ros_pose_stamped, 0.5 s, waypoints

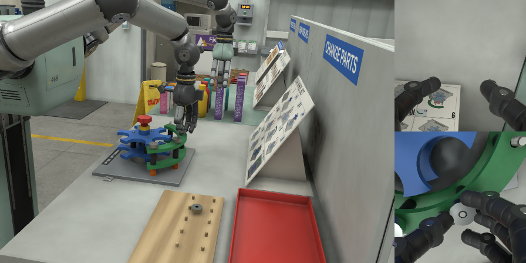R 506 43 115, 0 0 -100, 19 98 0, 19, tips 0 -16 144, 23 9 144, 0 20 147, -23 7 142. L 588 326 215, 0 -1 -100, 0 100 -1, 41, tips 0 30 145, 23 -102 129, 0 -28 146, -23 -100 131. Base. Camera 704 -1021 495, -13 93 -34, 98 16 6
right_pose: {position: {x: 0.5060, y: 0.0434, z: 0.1151}, orientation: {x: 0.097, y: 0.995, z: -0.001, w: 0.000}}
right_gripper: {position: 0.0186}
right_thumb: {thumb_x: 0.0000, thumb_y: -0.0160, thumb_z: 0.1439}
right_index: {index_x: 0.0230, index_y: 0.0092, index_z: 0.1438}
right_middle: {middle_x: 0.0000, middle_y: 0.0203, middle_z: 0.1470}
right_ring: {ring_x: -0.0230, ring_y: 0.0069, ring_z: 0.1425}
left_pose: {position: {x: 0.5877, y: 0.3265, z: 0.2153}, orientation: {x: -0.001, y: 1.000, z: -0.006, w: 0.000}}
left_gripper: {position: 0.0406}
left_thumb: {thumb_x: 0.0000, thumb_y: 0.0302, thumb_z: 0.1449}
left_index: {index_x: 0.0230, index_y: -0.1021, index_z: 0.1294}
left_middle: {middle_x: 0.0000, middle_y: -0.0281, middle_z: 0.1464}
left_ring: {ring_x: -0.0230, ring_y: -0.1005, ring_z: 0.1311}
base: {forward: 0.0000, left: 0.0000, turn_left: 0.000}

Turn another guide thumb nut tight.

right_pose: {position: {x: 0.5078, y: 0.0436, z: 0.1152}, orientation: {x: 0.233, y: 0.972, z: 0.000, w: 0.001}}
right_gripper: {position: 0.0030}
right_thumb: {thumb_x: 0.0000, thumb_y: 0.0013, thumb_z: 0.1364}
right_index: {index_x: 0.0230, index_y: 0.0082, index_z: 0.1434}
right_middle: {middle_x: 0.0000, middle_y: -0.0003, middle_z: 0.1390}
right_ring: {ring_x: -0.0230, ring_y: 0.0066, ring_z: 0.1423}
left_pose: {position: {x: 0.5884, y: 0.3271, z: 0.2146}, orientation: {x: 0.000, y: 1.000, z: -0.001, w: -0.004}}
left_gripper: {position: 0.0413}
left_thumb: {thumb_x: 0.0000, thumb_y: 0.0295, thumb_z: 0.1447}
left_index: {index_x: 0.0230, index_y: -0.1015, index_z: 0.1297}
left_middle: {middle_x: 0.0000, middle_y: -0.0284, middle_z: 0.1463}
left_ring: {ring_x: -0.0230, ring_y: -0.1036, ring_z: 0.1280}
base: {forward: -0.0001, left: 0.0004, turn_left: 0.000}
